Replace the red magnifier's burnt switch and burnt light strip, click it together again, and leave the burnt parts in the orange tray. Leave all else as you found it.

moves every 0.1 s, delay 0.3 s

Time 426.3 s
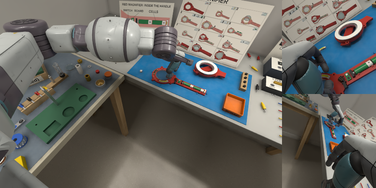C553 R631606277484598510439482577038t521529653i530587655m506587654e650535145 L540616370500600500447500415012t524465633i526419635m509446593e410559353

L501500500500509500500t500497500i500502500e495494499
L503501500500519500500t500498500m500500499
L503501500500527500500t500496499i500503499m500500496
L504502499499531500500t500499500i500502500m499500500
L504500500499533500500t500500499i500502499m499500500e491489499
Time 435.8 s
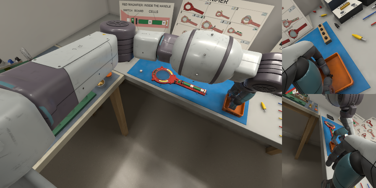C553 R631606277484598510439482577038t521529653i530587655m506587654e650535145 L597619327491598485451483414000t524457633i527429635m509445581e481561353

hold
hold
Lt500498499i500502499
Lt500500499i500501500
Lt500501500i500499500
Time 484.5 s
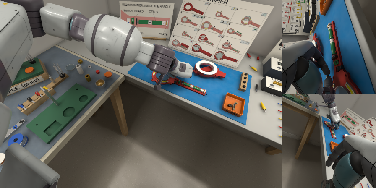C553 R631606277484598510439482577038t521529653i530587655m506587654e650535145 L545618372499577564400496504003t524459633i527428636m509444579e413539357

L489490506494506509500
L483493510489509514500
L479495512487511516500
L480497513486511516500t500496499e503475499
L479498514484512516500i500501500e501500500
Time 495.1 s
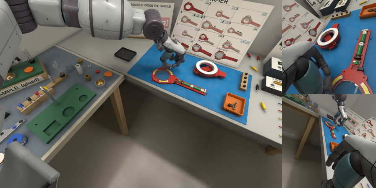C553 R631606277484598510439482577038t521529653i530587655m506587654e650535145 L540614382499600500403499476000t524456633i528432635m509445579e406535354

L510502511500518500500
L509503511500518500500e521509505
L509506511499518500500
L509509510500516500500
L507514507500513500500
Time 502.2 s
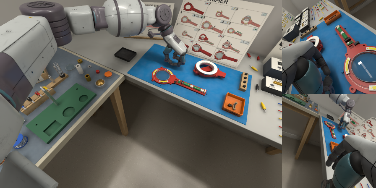C553 R631606277484598510439482577038t521529653i530587655m506587654e650535145 L545621393501600500411501546000t524457633i527430635m509446581e426549359

hold
L500497499
L500491496499500500500
L500489489496501500500
L500491479493502499500
L500495472490503499500
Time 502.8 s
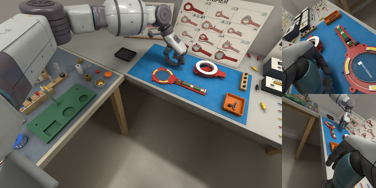C553 R631606277484598510439482577038t521529653i530587655m506587654e650535145 L545620393501600500411501546000t524457633i527430635m509444579e426548359

L500498468489503499500e495506498
L500500468489503498500e495507498
L500500468488503498500e496509498
L500502469488503498500e498511498
L500503472490503498500
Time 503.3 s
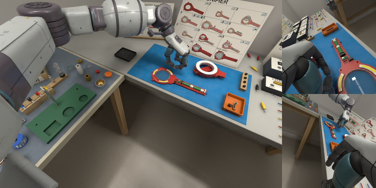C553 R631606277483598510439482577038t521529653i530587655m506587654e650535145 L545616380502599487413508549000t524457633i527430635m509444579e424550358

L500504480493502499500
L500508489496501500500
L500507495
L500504499499500500500
hold
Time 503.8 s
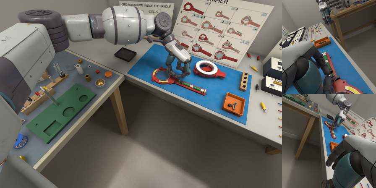C553 R631606277484598510439482577038t521529653i530587655m506587654e650535145 L545617364504595469416520551000t524457633i527430635m509444579e422555357

L500500500
hold
L501501500498499501500
L502503501496497504500
L502504501496496505500
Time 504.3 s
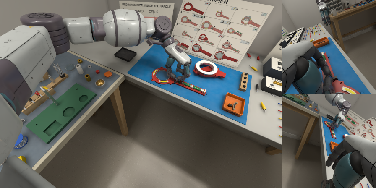C553 R631606277484598510439482577038t521529653i530587655m506587654e650535145 L545619363504595468416521551000t524457633i527430635m509444579e422556357

L501504501
L500503500
L500502500500500500500
hold
hold
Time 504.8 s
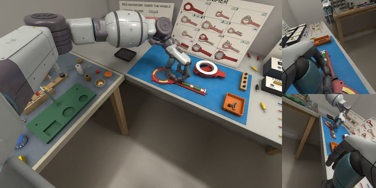C553 R631606277484598510439482577038t521529653i530587655m506587654e650535145 L546620363501593463413519546000t524457633i527430635m509444579e424557357

L500501500501500502500
L500500501503500504500
L500500501502500504500
L500500500501500502500
L500500501501500501500
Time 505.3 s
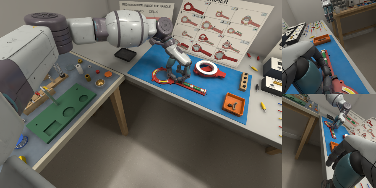C553 R631606277484598510439482577038t521529653i530587655m506587654e650535145 L546621364497594465413515546000t524457633i527430635m509444579e425556358

L500500501501500501500
L501500500501500501500
L500501500
hold
hold
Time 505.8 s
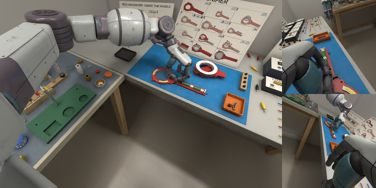C553 R631606277484598510439482577038t521529653i530587655m506587654e650535145 L546621364495594467412512547000t524457633i527430635m509444579e426555358

Lt501496499i501504498
L500500500t500499500i500501500
Lt500501500i500499500
hold
Lt500502500i500498500
Lt500503500i499496500m500501503
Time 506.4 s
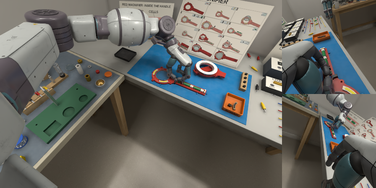C553 R631606277484598510439482577038t521529653i530587655m506587654e650535145 L546621364495594467412511547000t524457633i527430636m509444579e426555358

Lt500504500i499494500m500501507
Lt500502500m500500507
Lm500500507
Lm500500507
Lm500501506
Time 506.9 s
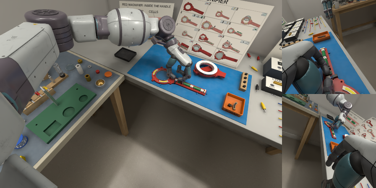C553 R631606277484598510439482577038t521529653i530587655m506587654e650535145 L546621364495594467412511547004t524460633i527426635m509445582e426555358

L500498500
L500496500e500494501
L500492500
L500490500
L500493500m500500501
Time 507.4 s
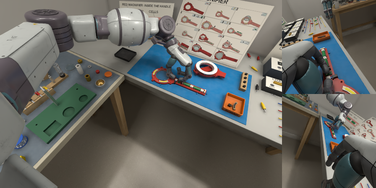C553 R631606277484598510439482577038t521529653i530587655m506587654e650535145 L546620364495594467412511547006t524461633i526423635m509445592e426553358

hold
hold
L500497500504500500500t500502500i499498500
L501493499508499499500t500505500i499495500
L503489499513496498500t500508500i499492500
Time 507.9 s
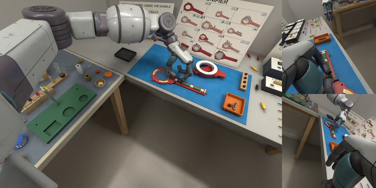C553 R631606277484598510439482577038t521529653i530587655m506587654e650535145 L546617364495594467412511547006t524461633i526423635m509446593e425552358

L507488500516492498500t500510500i499490499
L515487504517484500500t501511500i499489499e491471501
L523489507515476500500t499512506i498489505e498468502
L528490510510472499500t496512512i497489512e505471502
L530493511506471499500t496508511e513476503
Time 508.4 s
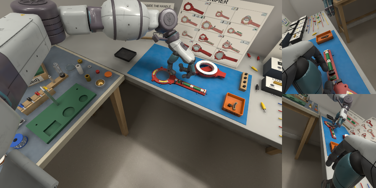C553 R631606277484598510439482577038t521529653i530587655m506587654e650535145 L548613365498599487408503540020t524470633i525413635m509446593e420543359

L530496512503470499500t499504506
L530499512502470499500t499500501e522499504
L532497513501469499500t499500500e523518503
L533499514501467499500t501500500e530521503
L533497515502467499500e537510503
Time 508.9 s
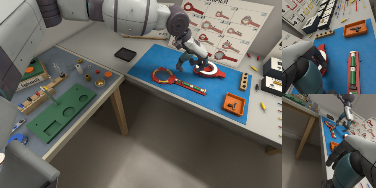C553 R631606277483598510439482577038t521529653i530587655m506587654e650535145 L563609371499600499401499488040t521483645i522401647m509446593e428532360

L530499512502470500500e538504502
L526498510502474500500e537501501
L521498509501478500500e532500500
L516500507501483500500e527501499
L512499506501488500500
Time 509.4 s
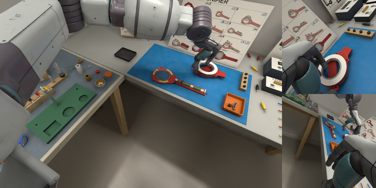C553 R631606277484598510439482577038t521529653i530587655m506587654e650535145 L580608378500600499423499436039t522483645i522401647m509446593e447538361

L508500504501492500500
hold
hold
hold
Lt500501500i500499500
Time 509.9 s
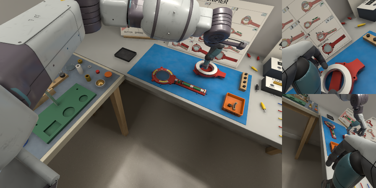C553 R631606277484598510439482577038t521529653i530587655m506587654e650535145 L587608381500600499441499419039t522483645i522401647m509446593e456539361

Lt501506503i501493504m499499509
Lt501515507i503483508m498493532
Lt500523507i505477507m497462555
Lt500522504i506481503m497436550
Lt497516500i505490500m497440528
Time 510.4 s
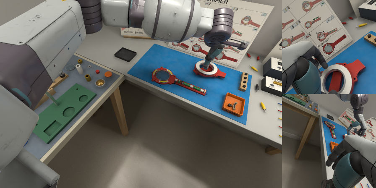C553 R631606277484598510439482577038t521529653i530587655m506587654e650535145 L587608381500600500441500419045t523486647i522396649m508446598e456539361

Lt499508499i503494499m501464506
Lm501480500
hold
Lt500501500
hold
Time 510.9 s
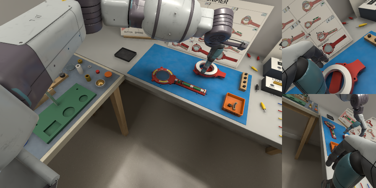C553 R631606277484598510439482577038t521529653i530587655m506587654e650535145 L587608381500600500441500419119t521513652i530370654m505377654e456539361

hold
hold
L500505499501500500500
L500510497
L500512498501500499500
L500509500
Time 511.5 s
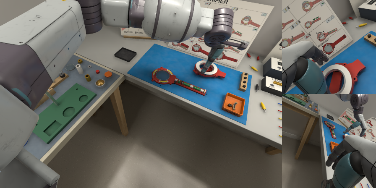C553 R631606277484598510439482577038t521529653i530587655m506587654e650535145 L587608381500600500441500419119t521514652i530370653m506370654e456539361

L499507500
L500505500
L500503500
hold
hold
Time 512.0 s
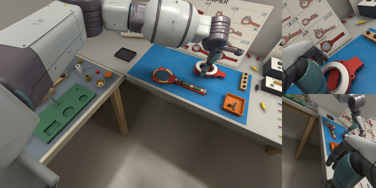C553 R631606277484598510439482577038t521529653i530587655m506587654e650535145 L587613381501600501441501419119t521514652i530370653m506370654e456542361

Lt500494502i500502501m500502500
Lt500490501i500505501m500505500
Lt500488501i500508501m500509500
Lt500488500i500509500m500510500
Lt500496500i500510500m500511500
Lt500498500i500501500m500504500
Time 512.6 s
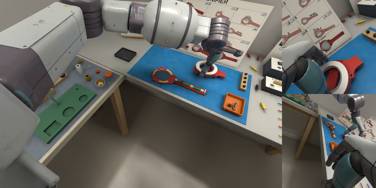C553 R631606277484598510439482577038t521529653i530587655m506587654e650535145 L587614381501600501441501419112t521506653i530374655m506373654e456542361

Lt500494501i500501501m500499500
Lt500488501i500502501m500499500
Lt500486502i500506502
Lt500489501m500503500
Lt500489501i500509501m500505500
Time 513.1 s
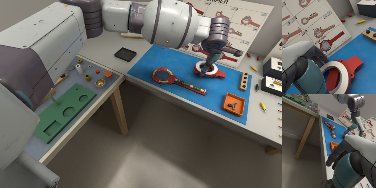C553 R631606277484598510439482577038t521529653i530587655m506587654e650535145 L587614381501600501441501419104t521503653i530378654m506379654e456542361

hold
hold
hold
L500498500
L500496500
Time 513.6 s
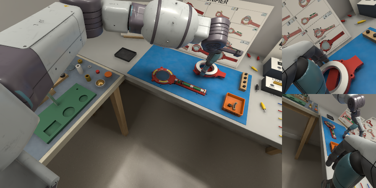C553 R631606277484598510439482577038t521529653i530587655m506587654e650535145 L587614381501600501441501419102t521501653i530378654m506379654e456542361

L500493500
L499493500e500493501
L494494499
L487496498
L476497497500499500500
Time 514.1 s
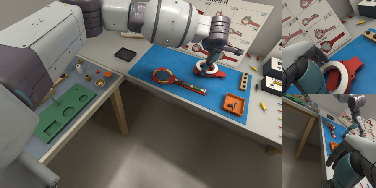C553 R631606277484598510439482577038t521529653i530587655m506587654e650535145 L587612381501600501441501419102t521502653i530378654m506379654e455541361

L466499496
L459500494e461498499
L454500493e456495498
L452501493e453496496
L450503492499499501500e453499494
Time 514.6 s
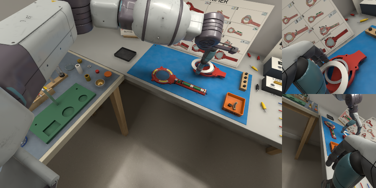C553 R631606277483598510439482577038t521529653i530587655m506587654e650535145 L577609379501600501442502419102t521502653i530378654m505379654e446539361

L451499493e452499491
L451501493e451500489
L454501494499500500500e456497488
L458503494
L466504495
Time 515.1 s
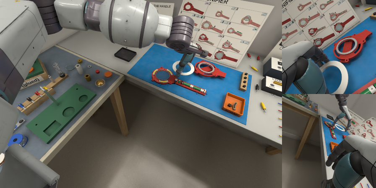C553 R631606277483598510439482577038t521529653i530587655m506587654e650535145 L551610375501600502442502418102t521502653i530378654m506379654e420539359

L474507496
L485510498
L494511499
L498508500500499501500
hold
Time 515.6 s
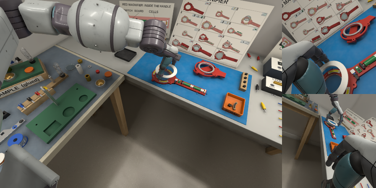C553 R631606277484598510439482577038t521529653i530587655m506587654e650535145 L531611372502600501442502418102t521502653i530378654m505379654e400539352

hold
hold
hold
L500503500
L500506500501501501500
L500507500t501488501i499508501
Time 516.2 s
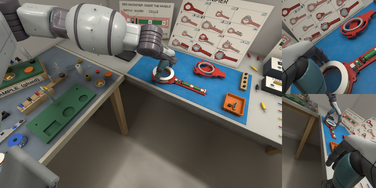C553 R631606277484598510439482577038t521529653i530587655m506587654e650535145 L529614372501600501443501418102t521502653i530378654m505379654e399541352

L500506501
L500505500
L500504500e502497501
Le502496501
L500502500
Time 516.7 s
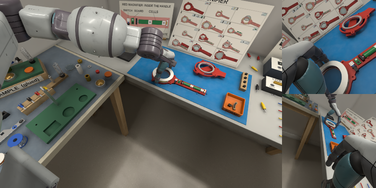C553 R631606277484598510439482577038t521529653i530587655m506587654e650535145 L529617372500600502442502418102t521501653i530378654m505379654e399542352

hold
hold
hold
Lt500494501i500504501m500502500
Lt499500500i500500501m500500501
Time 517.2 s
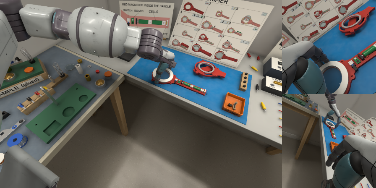C553 R631606277484598510439482577038t521529653i530587655m506587654e650535145 L529618372500600502442501418102t521502653i529379654m505379654e400541352

Lt500501500i500499500m500499500
Lm500499500
Lt500501500i500499499m500499499
Lm500498500
Lt500505500i500496500m500495500
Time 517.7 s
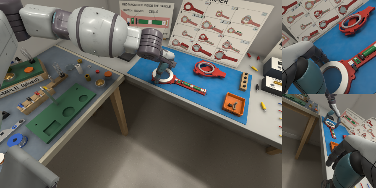C553 R631606277484598510439482577038t521529653i530587655m506587654e650535145 L529618372500600502442501418106t521504653i529377654m505378654e400541352

Lt501507499i500498501m500492500
Lt501511498i500498501m500493500
Lt500506499i500496499
Li500496499
hold
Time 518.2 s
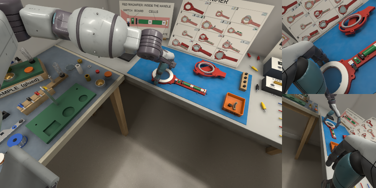C553 R631606277484598510439482577038t521529653i530587655m506587654e650535145 L529618372500600502442502418117t522510652i529374654m505372654e400541352

hold
Lt500499500i500501500
hold
hold
hold
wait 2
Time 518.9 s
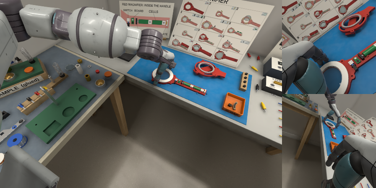C553 R631606277484598510439482577038t521529653i530587655m506587654e650535145 L529618372500600502442502418119t522514652i530371653m505369654e400541352

hold
L500497500
L500490500
L506485501
L516484503
L530487504
L542491506e541496514
L551495508499500501500e550497515
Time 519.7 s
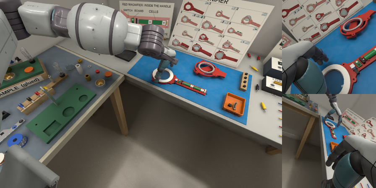C553 R631606277484598510439482577038t521529653i530587655m506587654e650535145 L532613373500600502442502418119t521514651i530371653m505369654e402539353

L556497509499501500500e555500513
L558499509e556501511
L556499509e555501508
L551499507e550501505
L545499507500500499500e543502502
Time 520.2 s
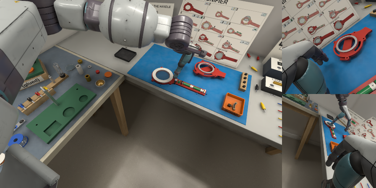C553 R631606277484598510439482577038t521529653i530587655m506587654e650535145 L559611377499600500442500419119t521514651i530371653m505369654e429539360

L537500506e536503500
L531500505e529502499
L524500504
L517500503
L510499502
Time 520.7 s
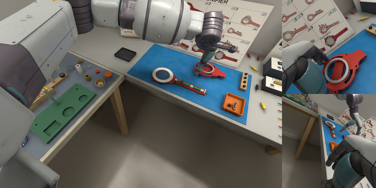C553 R631606277484598510439482577038t521529653i530587655m506587654e650535145 L580610380499600499442499419119t521514651i530371653m505369654e448539361

hold
L500500500
L499500500500501500500
hold
hold
